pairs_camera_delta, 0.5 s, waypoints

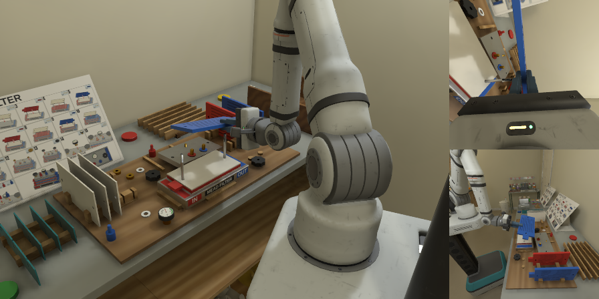R 2 -73 1134, -64 -16 75, -4 -97 -23, 9. Base. Camera 703, 1 -86 -50

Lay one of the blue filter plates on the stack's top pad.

position x=-13 y=+47 z=-29 rotation rx=+14.9 ry=-5.8 rz=+0.0 grip=-9 | base forward=+0 left=+0 turn_left=+0.0
